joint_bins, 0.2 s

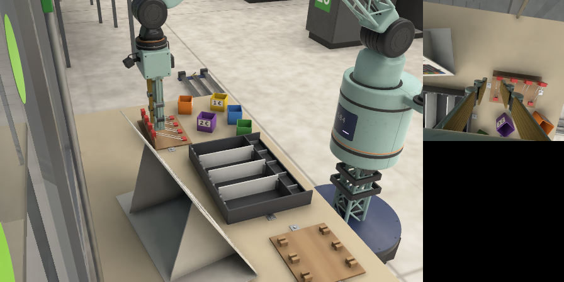R joints -2 45 85 1 51 2, 909 36 115, -1 1 -100, 0 -100 -1, 42. Torso joints 122. Camera 1158 1164 754, -30 -79 -53, -94 35 1

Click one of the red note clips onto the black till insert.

132 131 123 128 129 124 61 128
